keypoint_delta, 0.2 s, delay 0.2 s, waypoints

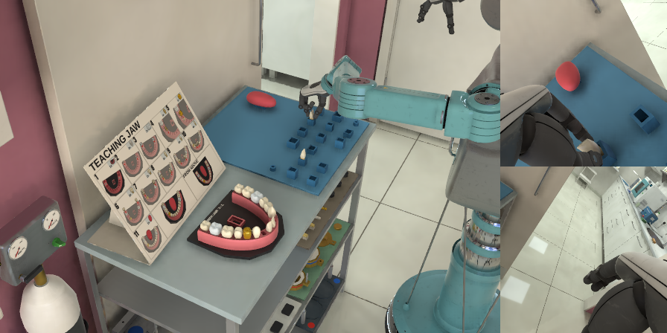R 608 861 1813, 0 100 0, -68 0 74, 96, tips 15 -12 123, 21 106 124, 4 106 125. L 206 1084 1623, 1 100 0, 88 -1 -48, 2, tips 15 -34 124, 16 -58 126, 6 -44 73. Base. Camera 1133, 0 63 78, 100 -1 0

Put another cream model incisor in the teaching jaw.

R500499500t500500500 L500497500496501502504500498t501493498i501506499m500500497 B500500500
